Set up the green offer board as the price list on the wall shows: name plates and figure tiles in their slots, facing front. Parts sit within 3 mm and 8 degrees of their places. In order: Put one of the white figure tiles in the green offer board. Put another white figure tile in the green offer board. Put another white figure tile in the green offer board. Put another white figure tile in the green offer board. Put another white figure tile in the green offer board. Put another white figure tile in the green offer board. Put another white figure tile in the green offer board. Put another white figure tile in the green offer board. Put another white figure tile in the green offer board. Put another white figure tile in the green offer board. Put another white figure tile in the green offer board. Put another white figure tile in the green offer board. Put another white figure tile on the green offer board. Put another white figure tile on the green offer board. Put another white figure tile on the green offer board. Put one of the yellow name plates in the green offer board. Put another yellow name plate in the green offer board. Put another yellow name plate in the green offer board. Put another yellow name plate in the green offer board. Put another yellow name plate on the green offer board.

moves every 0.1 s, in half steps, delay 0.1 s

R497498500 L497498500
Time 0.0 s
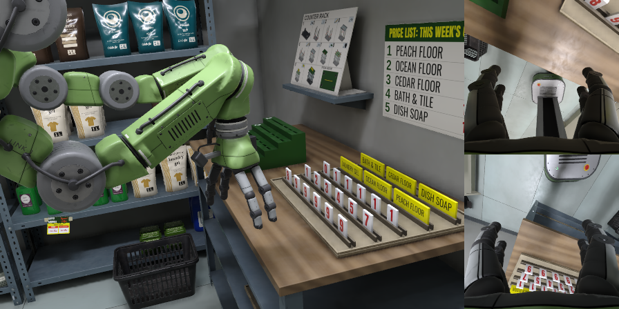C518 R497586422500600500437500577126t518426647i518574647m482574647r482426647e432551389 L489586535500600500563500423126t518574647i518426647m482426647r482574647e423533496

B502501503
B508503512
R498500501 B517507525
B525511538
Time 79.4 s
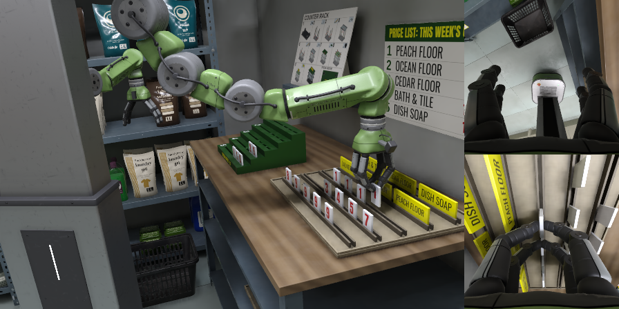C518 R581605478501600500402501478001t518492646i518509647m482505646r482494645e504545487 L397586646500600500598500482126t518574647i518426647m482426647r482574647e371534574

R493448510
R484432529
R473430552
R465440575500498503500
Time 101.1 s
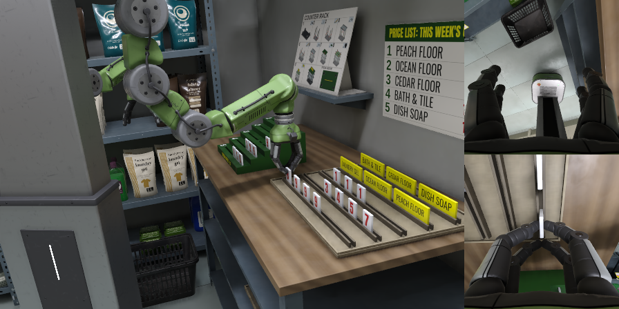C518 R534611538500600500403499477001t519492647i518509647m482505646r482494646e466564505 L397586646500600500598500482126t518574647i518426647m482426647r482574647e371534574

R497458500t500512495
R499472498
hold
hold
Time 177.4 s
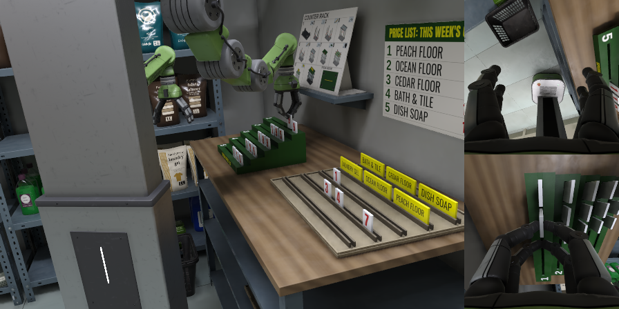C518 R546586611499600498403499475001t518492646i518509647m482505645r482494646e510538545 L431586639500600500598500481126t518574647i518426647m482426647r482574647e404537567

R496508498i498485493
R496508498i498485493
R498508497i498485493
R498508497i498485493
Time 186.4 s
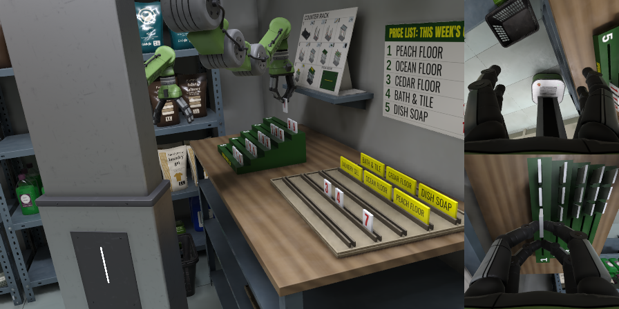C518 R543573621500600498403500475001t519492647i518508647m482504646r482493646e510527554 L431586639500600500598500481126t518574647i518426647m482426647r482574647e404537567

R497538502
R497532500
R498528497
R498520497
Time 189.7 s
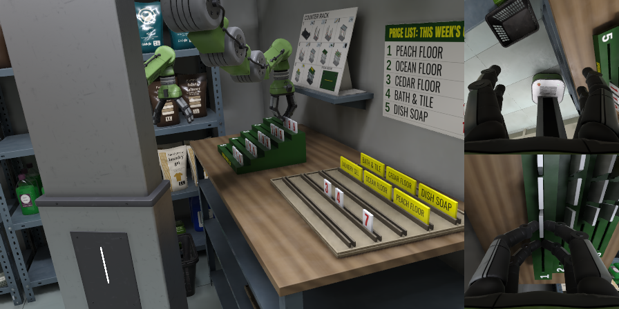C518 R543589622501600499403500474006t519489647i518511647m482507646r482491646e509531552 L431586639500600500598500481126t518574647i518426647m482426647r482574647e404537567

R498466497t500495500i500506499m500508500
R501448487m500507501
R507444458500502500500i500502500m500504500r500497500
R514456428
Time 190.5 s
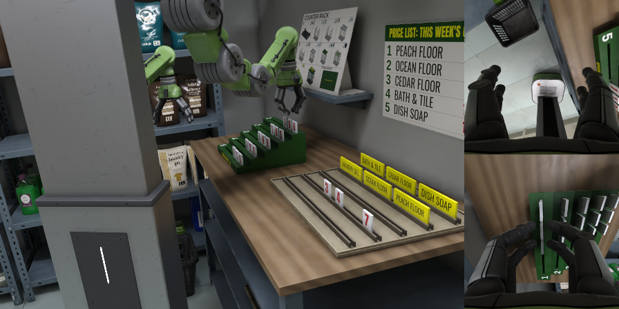C518 R549580598501600500403501475017t519484647i518517646m482516646r482484647e510543536 L431586639500600500598500481126t518574647i518426647m482426647r482574647e404537567

R533516392
R534516394
R536516393
R536516393498502501500
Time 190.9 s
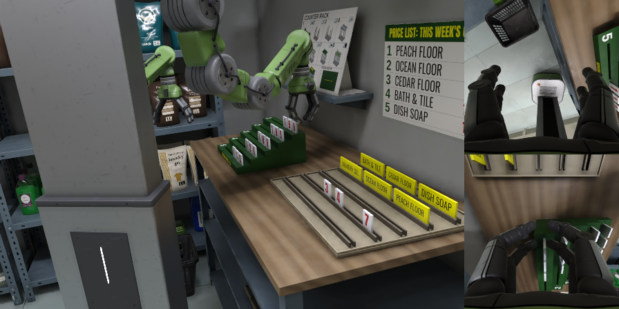C518 R557584575500600500403500475017t519484647i518517646m482516646r482484647e509548521 L431586639500600500598500481126t518574647i518426647m482426647r482574647e404537567

R540514395
R541514396
R542516398
R542516398
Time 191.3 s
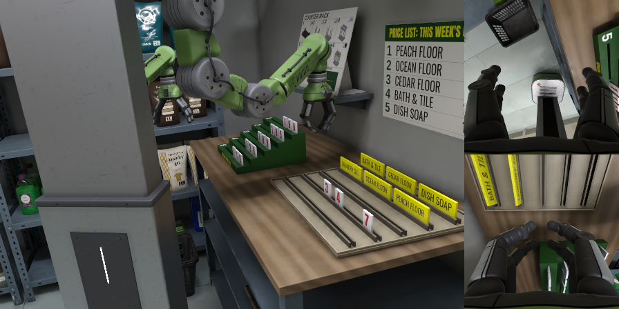C518 R566587553500600500403500476017t519484647i518517646m482516646r482484647e508551510 L431586639500600500598500481126t518574647i518426647m482426647r482574647e404537567

R543514399
R544514401499502498500
R547514401
R549514400
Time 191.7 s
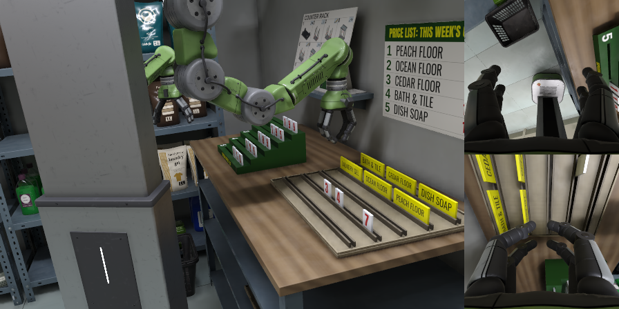C518 R577590532500600500403500476017t519484647i518517646m482516646r482484647e510553502 L431586639500600500598500481126t518574647i518426647m482426647r482574647e404537567

R550514402
R551514404
R552514405
R553512407
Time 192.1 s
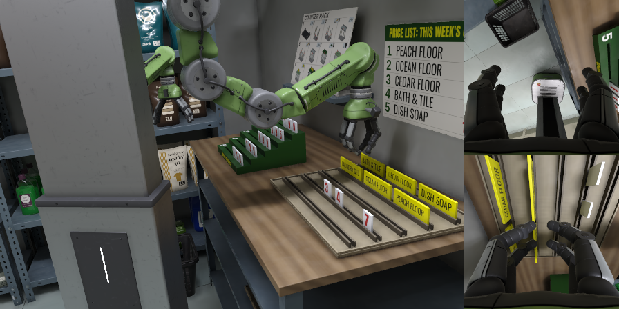C518 R588594511500600500403499477017t519484647i518517646m482516646r482484647e516553495 L431586639500600500598500481126t518574647i518426647m482426647r482574647e404537567

R555512406
R556512407499502498500
R559514408
R560514409
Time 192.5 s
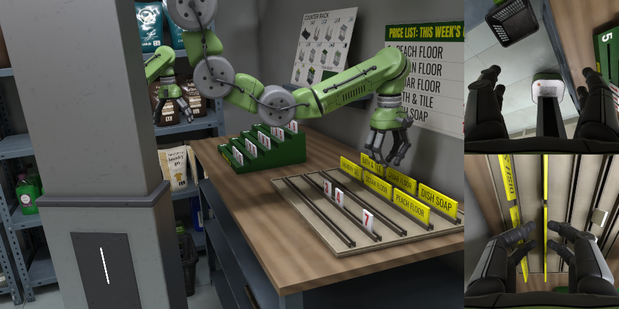C518 R601597491499600500403499477017t519484647i518517646m482516646r482484647e526550489 L431586639500600500598500481126t518574647i518426647m482426647r482574647e404537567

R560512409
R562512413
R560512416
R553510430500502497500
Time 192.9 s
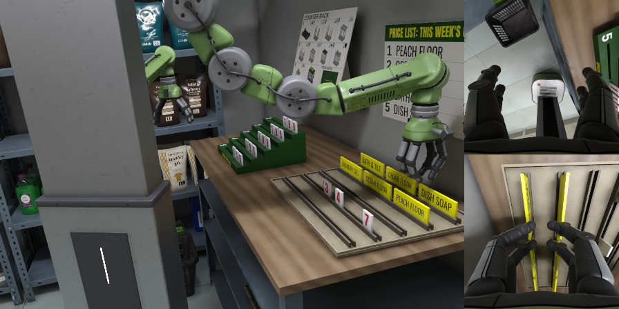C518 R614601473499600500403499477017t519484647i518517646m482516646r482484647e538542481 L431586639500600500598500481126t518574647i518426647m482426647r482574647e404537567

R538512447
R524512468
R509508486
R502502496
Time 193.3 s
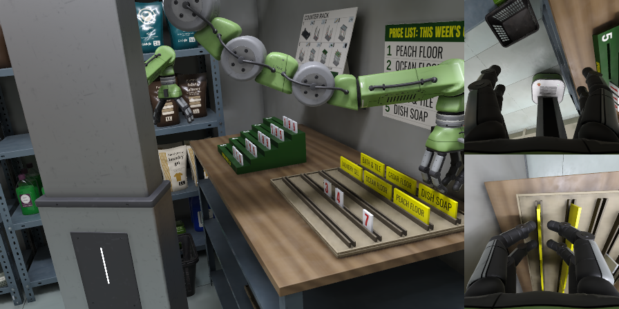C518 R621604465500600500402500478017t519484647i518517646m482516646r482484647e545536477 L431586638500600500598500481126t518574647i518426647m482426647r482574647e404537567

R498500501
hold
hold
hold
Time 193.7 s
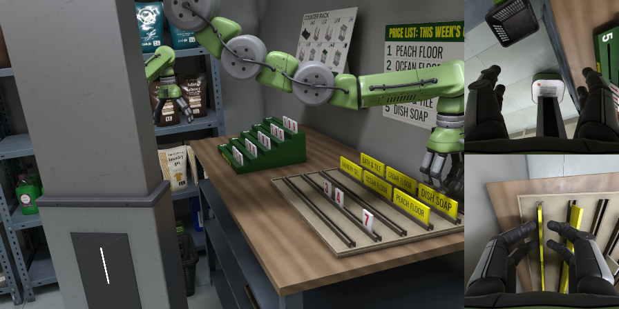C518 R621604465500600500402500478017t519484647i518517646m482516646r482484647e545536477 L431586639500600500598500481126t518574647i518426647m482426647r482574647e404537567

R500506503500498500500e506508501 Le502508503
R501516504
R501526504
R500530500t500503500i500498500m500498500r500504500
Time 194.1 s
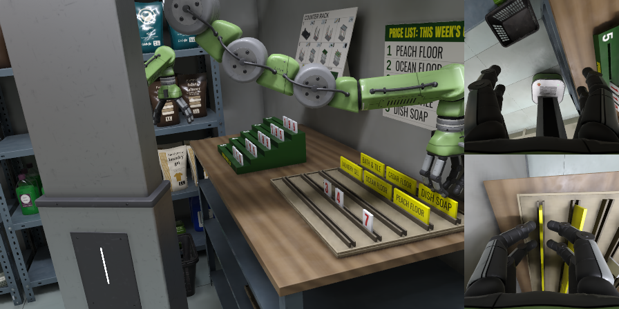C518 R622607466500600500403500477017t519484647i518517646m482516646r482484647e546537477 L431586639500600500598500481126t518574647i518426647m482426647r482574647e404538568

R496528498t500505500i500496501m500496501r500506500
R496516498t500505500i500496500m500496500
R496508498t500505500i500495500m500495500r500506500
Rt500505500i500494500m500494500r500506500
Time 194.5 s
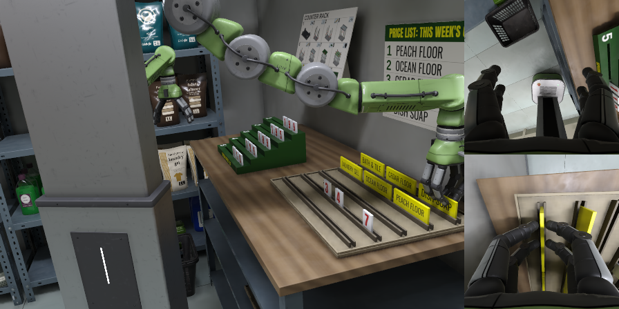C518 R622612466500600500403500477008t519489647i518513647m482512647r482489647e546537477 L431586639500600500598500481126t518574647i518426647m482426647r482574647e404538567

Rt500505500r500506500
R497498500t500503500i500497500m500499500r500502499
Rt500507496i500490495m500490495r500511494
Rt500513492i500480489m500480489r500520488
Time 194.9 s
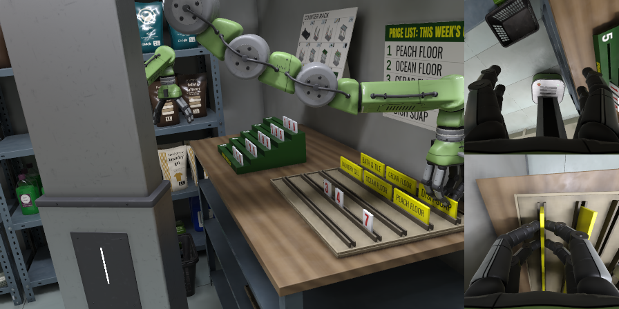C518 R622612466500600500403500477002t519492647i518511647m482511647r482492647e546537477 L431586639500600500598500481126t518574647i518426647m482426647r482574647e404538567

Rt500518489i500473484m500473484r500527484
R499494498t500517491i500475486m500474486
R496486498m500475486r500525486
R496478498
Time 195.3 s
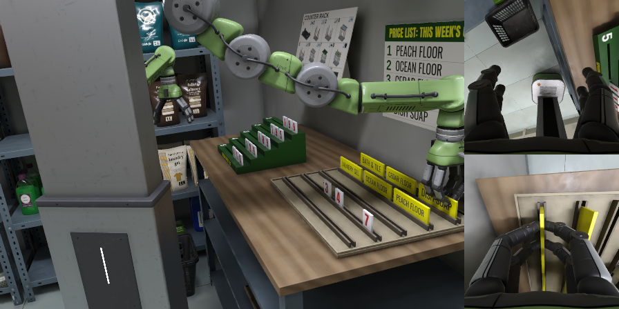C518 R622611466500600500403500477000t519493646i518509646m482509646r482493646e546538477 L431586639500600500598500481126t518574647i518426647m482426647r482574647e404538567

R496466498
R497458500
R497470500
hold
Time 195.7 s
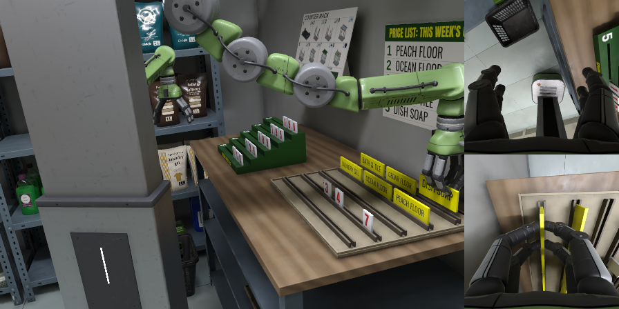C518 R622605466500600500403500477000t519493646i518509646m482509646r482493646e545538477 L431586639500600500598500481126t518574647i518426647m482426647r482574647e404538567

hold
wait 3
R496496498
hold
hold
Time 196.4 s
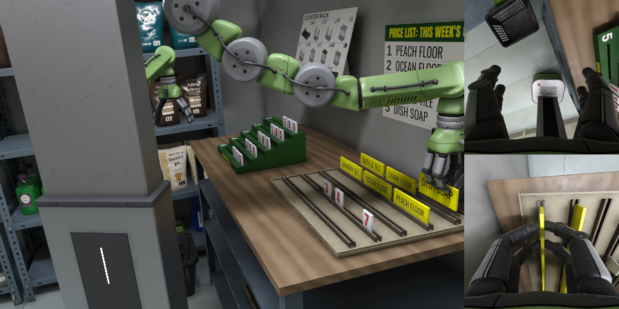C518 R622605466500600500403500477000t519493646i518509646m482509646r482493646e545537477 L431586639500600500598500481126t518574647i518426647m482426647r482574647e404538567

hold
R496474501
R491450509
R478434528500498500500
R465432550
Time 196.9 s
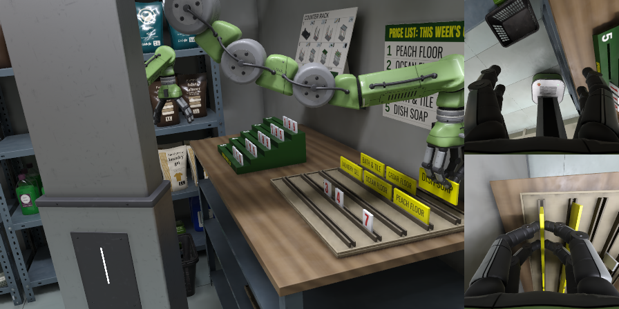C518 R621598467500600500403500477000t519493646i518509646m482509646r482493646e543538479 L431586639500600500598500481126t518574647i518426647m482426647r482574647e404538567

R455440570
R447456583
R441474590
R440484591
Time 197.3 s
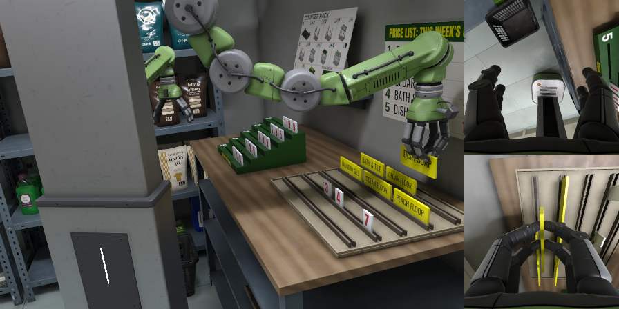C518 R611587483501600499403501477000t519493646i518509646m482509646r482493646e534543486 L431586639500600500598500481126t518574647i518426647m482426647r482574647e404538568

R437488590
R437490590
R434490590e453496534 Le501500502
R434490590
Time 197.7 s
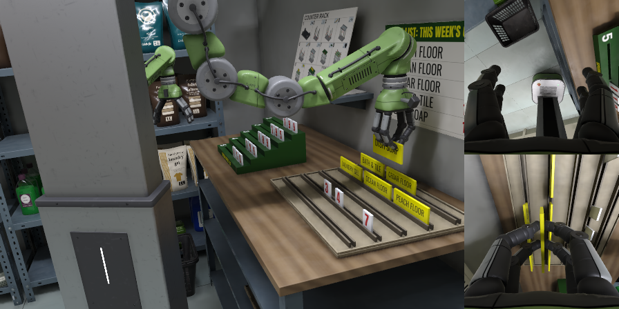C518 R598585502501600499403501477000t519493646i518509646m482509646r482493646e523545494 L431586639500600500598500481126t518574647i518426647m482426647r482574647e404538567

R431490589501498502500
R433492588
R432490587
R431490585
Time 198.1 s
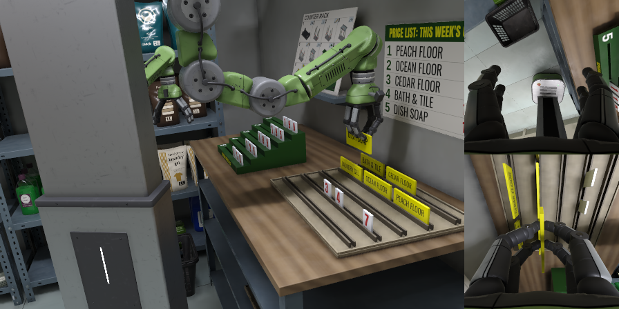C518 R584583522501600499403501476000t519493646i518509646m482509646r482493646e514546500 L431586639500600500598500481126t518574647i518426647m482426647r482574647e404538567

R431490585
R429490586
R427488583
R427488580
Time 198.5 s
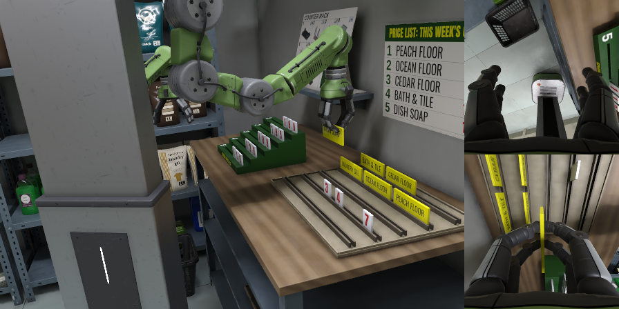C518 R570581540501600499403501476000t519493646i518509646m482509646r482493646e506546505 L431586639500600500598500481126t518574647i518426647m482426647r482574647e404538567

R427490580501498502500
R426490581
R426488579
R423488578
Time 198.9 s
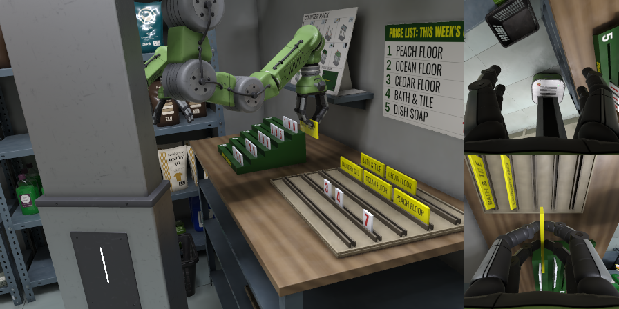C518 R554579558501600499403500475000t519493646i518509646m482509646r482493646e501543510 L431586639500600500598500481126t518574647i518426647m482426647r482574647e404538567

R423488578
R422488576
R422488576
R421490575
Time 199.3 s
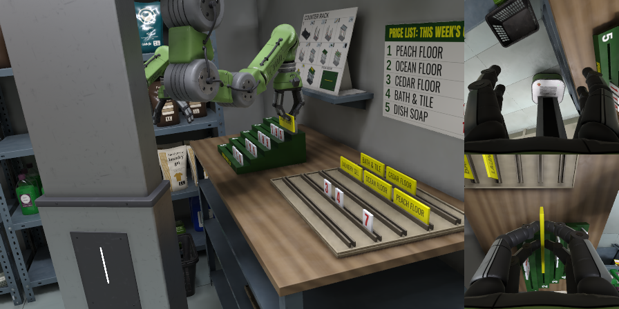C518 R538577575500600499403500475000t519493646i518509646m482509646r482493646e497541517 L431586639500600500598500481126t518574647i518426647m482426647r482574647e404538567

R420488573
R420488570501498502500
R420490570
R419492572
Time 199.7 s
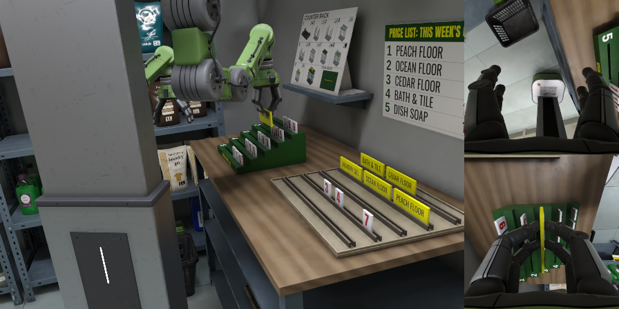C518 R521575591500600499403500474000t519493646i518509646m482509646r482493646e493539526 L431586639500600500598500481126t518574647i518426647m482426647r482574647e404538567

R416500571
R416508568
R419520566
R424534562
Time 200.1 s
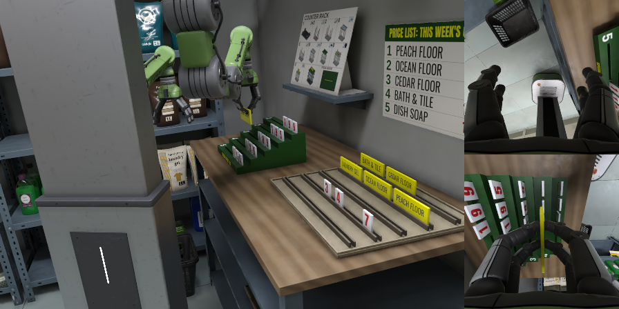C518 R503576607500600499403500474000t519493646i518509646m482509646r482493646e488540538 L431586639500600500598500481126t518574647i518426647m482426647r482574647e404538567

R432556552
R443572544
R460582529504498502500
R476582518
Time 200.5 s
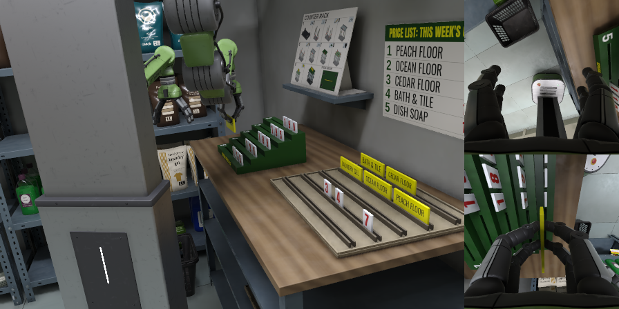C518 R489589618500600498403499474000t519493646i518509646m482509646r482493646e483546544 L431586639500600500598500481126t518574647i518426647m482426647r482574647e404538567

R489570505
R497552500
R500530497
hold
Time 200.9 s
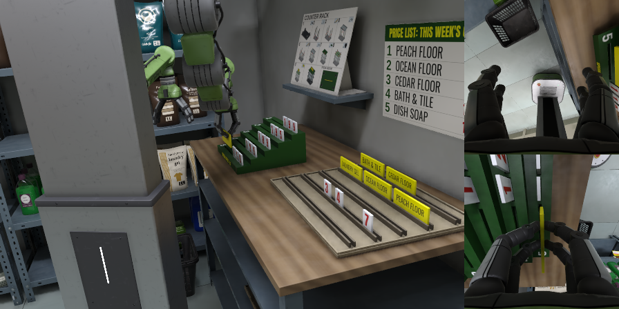C518 R487603620499600499404499473000t519493646i518509646m482509646r482493646e482549543 L431586639500600500598500481126t518574647i518426647m482426647r482574647e404538567

R500500497
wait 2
Rt500516492i500475486m500474486r500524487
R500498497
R503498498
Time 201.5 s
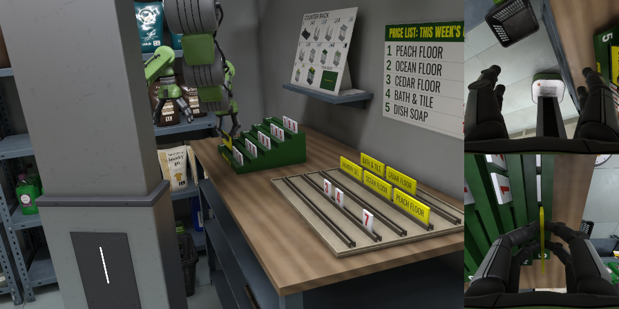C518 R487604620499600500404499473000t519493646i518509646m482509646r482493646e482550543 L431586639500600500598500481126t518574647i518426647m482426647r482574647e404538567

hold
hold
hold
R500500497
R500504497500502500500
